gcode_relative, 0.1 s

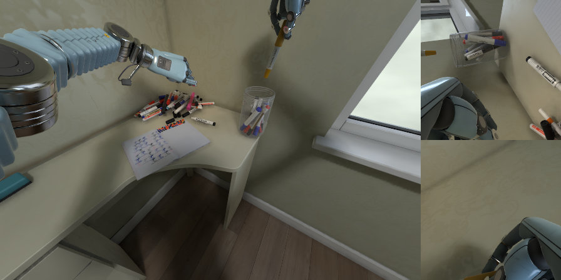R 656 -306 347, 24 -37 -90, 97 18 18, 0, tips 15 68 128, 18 98 127, 7 69 66, -10 65 57, -22 63 50. L 824 -36 172, 83 -14 -54, 30 93 21, 7, tips 17 -67 126, 17 -111 127, 6 -70 81, -9 -63 72, -20 -61 63. Camera 221 -18 377, 74 -15 -66, -21 -98 0

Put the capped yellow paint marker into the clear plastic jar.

T1 G91 G1 X1.7 Y0.3 Z-11.9
T2 G91 G1 X0.4 Y0.6 Z-11.6 A0.2 B0.5 C0.0 S6.5
